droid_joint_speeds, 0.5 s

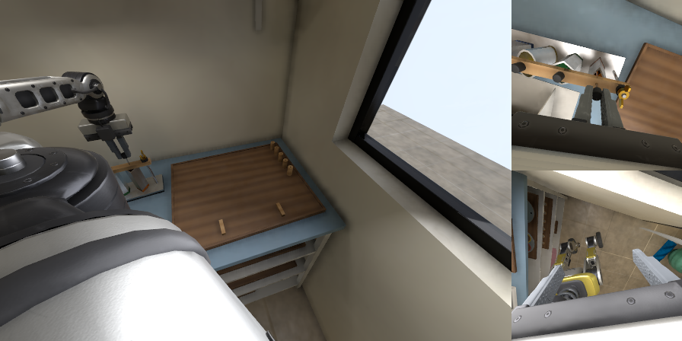R joints -4 131 42 131 -37 86 -124, 248 -206 407, 0 0 -100, 0 -100 0, 110. L joints 81 115 -94 79 -85 81 30, 149 687 175, -3 0 -100, 92 -39 -3, 14. Torso joints 466. Base. Head 43 44. Camera 100 56 543, 53 49 -69, 68 -73 0

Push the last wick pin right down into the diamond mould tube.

[0.00, 0.01, 0.00, 0.00, 0.00, 0.00, 0.00, 0.00, -0.01, -0.05, -0.20, -0.05, 0.06, -0.19, -0.02, 0.93, 0.000, 0.000, 0.000, 0.000, 0.00, 0.00]
